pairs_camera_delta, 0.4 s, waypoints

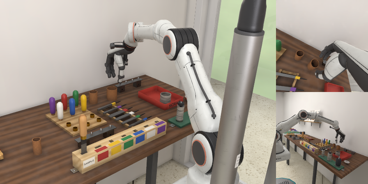R -112 -77 1608, -6 91 41, -54 -38 75, 61, tips 22 25 177, 34 108 178, 9 108 178, -14 57 94, -31 56 84. Base. Camera 1512, 4 -91 -40

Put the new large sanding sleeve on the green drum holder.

position x=-18 y=+39 z=+27 rotation rx=+0.3 ry=+0.1 rz=+0.2 grip=-1 thumb thumb_x=+0 thumb_y=+0 thumb_z=+0 index index_x=+0 index_y=+0 index_z=+0 middle middle_x=+0 middle_y=+0 middle_z=+0 little little_x=+0 little_y=+0 little_z=+0 | base forward=+0 left=+0 turn_left=+0.0
